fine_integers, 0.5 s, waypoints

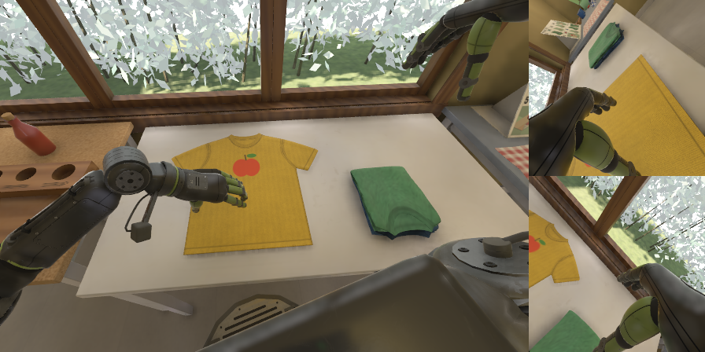R 334 -435 361, 0 0 -100, 100 0 0, 96, tips 15 -12 123, 21 106 124, 4 106 125, -13 107 122, -28 104 102. L 375 -12 91, 17 -13 -98, 22 97 -9, 96, tips 15 12 123, 21 -106 124, 4 -106 125, -13 -107 122, -28 -104 102. Base. Head -20 52. Camera 91 -27 547, 58 -21 -79, -34 -94 0
33370,-43508,36135,-22194,-22204,-16,9600,1494,-1202,12307,2112,10563,12425,394,10632,12533,-1255,10667,12163,-2815,10435,10223,37522,-1179,9078,3187,29344,-1583,9600,1510,1201,12308,2109,-10570,12422,397,-10625,12529,-1254,-10687,12156,-2816,-10442,10219,0,0,0,-3479,9090

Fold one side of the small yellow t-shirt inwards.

33362,-43514,36123,-22197,-22206,-12,9600,1492,-1200,12307,2112,10562,12425,393,10631,12533,-1256,10666,12164,-2816,10434,10224,32798,2644,7583,4045,31137,-274,9600,1503,1196,12309,2112,-10564,12424,394,-10618,12530,-1257,-10692,12154,-2816,-10437,10222,10,13,1,-3481,9090
